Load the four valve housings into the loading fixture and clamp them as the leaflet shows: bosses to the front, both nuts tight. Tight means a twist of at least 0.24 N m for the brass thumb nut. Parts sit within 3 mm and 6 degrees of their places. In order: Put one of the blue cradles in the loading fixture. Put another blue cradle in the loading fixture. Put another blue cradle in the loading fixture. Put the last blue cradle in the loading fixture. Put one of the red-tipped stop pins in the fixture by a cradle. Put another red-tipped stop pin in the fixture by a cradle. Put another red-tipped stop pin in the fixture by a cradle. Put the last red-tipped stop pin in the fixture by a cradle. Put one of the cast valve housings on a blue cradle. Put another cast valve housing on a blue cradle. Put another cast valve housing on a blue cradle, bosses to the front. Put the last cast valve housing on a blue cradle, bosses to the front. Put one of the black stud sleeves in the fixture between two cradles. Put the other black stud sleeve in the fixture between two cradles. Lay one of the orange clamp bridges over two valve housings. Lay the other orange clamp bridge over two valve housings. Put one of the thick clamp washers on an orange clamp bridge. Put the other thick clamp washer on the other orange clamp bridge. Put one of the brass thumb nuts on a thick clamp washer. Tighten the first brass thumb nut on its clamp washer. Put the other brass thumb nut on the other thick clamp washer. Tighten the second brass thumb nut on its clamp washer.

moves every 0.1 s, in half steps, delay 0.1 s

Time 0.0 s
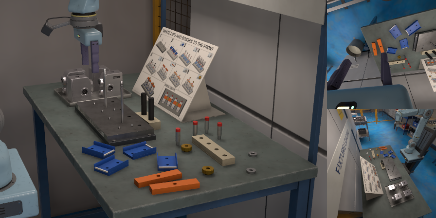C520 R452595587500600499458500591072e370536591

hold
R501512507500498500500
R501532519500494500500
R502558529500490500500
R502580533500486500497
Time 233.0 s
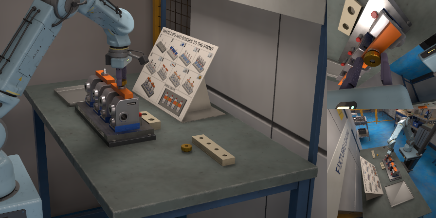C520 R464638683500600500491500400042e432556615

hold
R500500500500500500461
hold
R499500497500504500500
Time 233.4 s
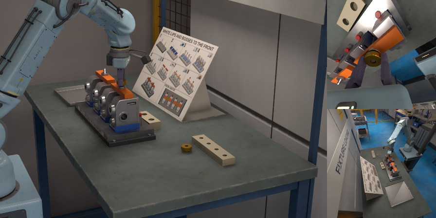C520 R464638684499600500492500400033e432556615

R496500500500536500500
R489502503500576500500
R487502506500600500500
R488502509500608500500
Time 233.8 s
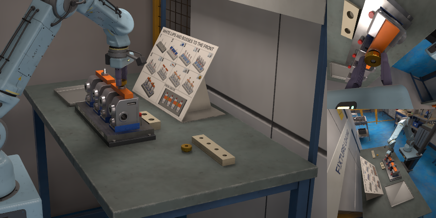C520 R463638684499600500448500415033e428555617

R490502510500610500500
R493502512499608502500
R495500513499608502500
R498500515499610502500
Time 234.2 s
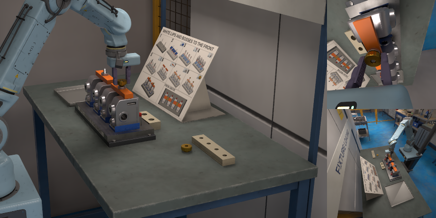C520 R461638687500600501402500479033e423554621

R501500514499610502500
R504500514499610502500
R506500513499614502500
R510500510499614502500
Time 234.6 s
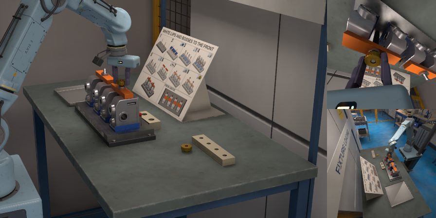C520 R462638691500600500425500566033e419555627

R511500509501614503500e480508530
R513500505501616503500
R514500504501618503500
R514500499501618503500
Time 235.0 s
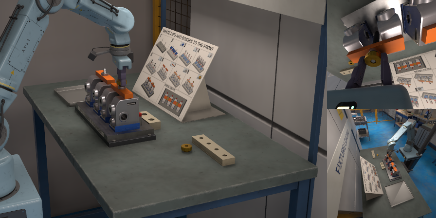C520 R465639692500600500502500600033e415557633

R515500495501620503500
R514500492501620503500
R511500488499620502500
R508500486499622502500
